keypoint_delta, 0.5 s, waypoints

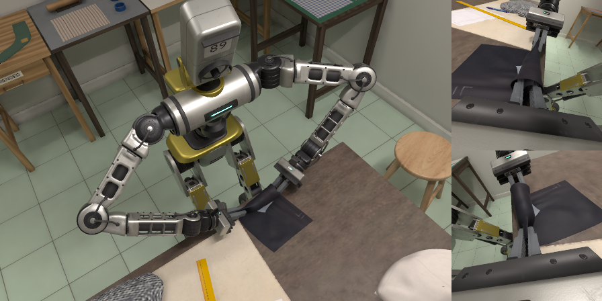R -37 1147 623, 74 50 45, 52 0 -86, 7. L 78 1145 692, -69 44 -58, -62 5 78, 13. Base. Camera 1952, -6 79 61, 100 8 0

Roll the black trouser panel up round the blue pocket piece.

R500501500502501497498501504 L527483519511518502488483502 B500500500
